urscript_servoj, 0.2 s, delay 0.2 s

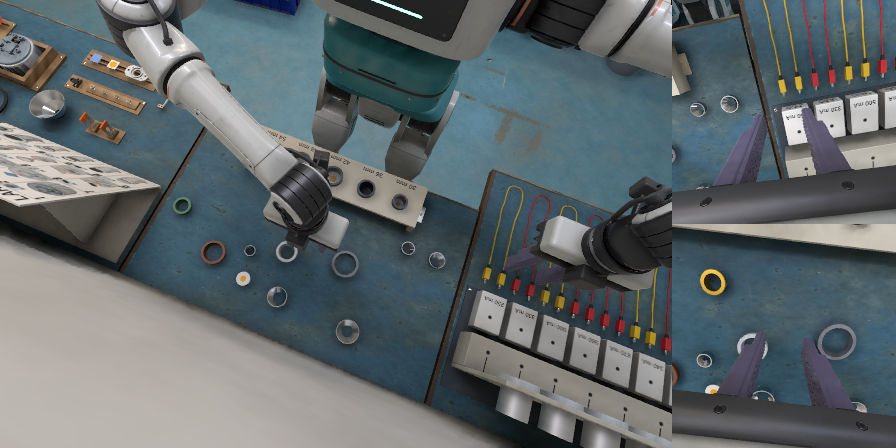R joints 96 8 -104 81 -81 78 -109, 471 8 71, -1 0 -100, 0 100 0, 45. L joints 122 78 -114 114 -82 94 -145, 381 385 162, 1 0 -100, 1 100 0, 45. Torso joints 336. Base. Camera 600 97 720, -27 -8 -96, -41 91 4
servoj([1.6763, 0.1393, -1.8112, 1.4083, -1.4209, 1.3666, -1.8970]) # right
rq_move(166) # right
servoj([2.1242, 1.3629, -1.9845, 1.9973, -1.4237, 1.6405, -2.5337]) # left
rq_move(166) # left
set_torso([0.336])
set_base([0.000, 0.000, 0.0000])

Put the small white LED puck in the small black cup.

servoj([1.6264, 0.1975, -1.8144, 1.1678, -1.4238, 1.3794, -2.1878]) # right
